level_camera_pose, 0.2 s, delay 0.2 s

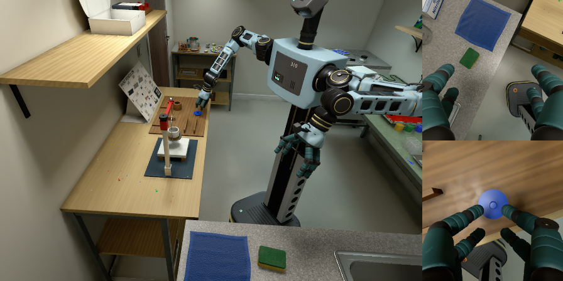R -39 807 1442, -27 96 11, 39 0 92, 22, tips 19 -19 131, 19 19 131, -19 19 131, -19 -19 131. L 278 512 575, -39 91 -16, -37 0 93, 99, tips 19 58 131, 19 -57 131, -19 -58 131, -19 58 131. Base. Camera 886, 2 60 80, 100 -4 0
R490702611473596511539500592022t500500500i500500500m500500500r500500500 L569628394461591484463500593099t500500500i500500500m500500500r500500500 B500500500

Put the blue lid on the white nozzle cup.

R490711611473596511539500592022 L570628394461591484463500593100r500501500
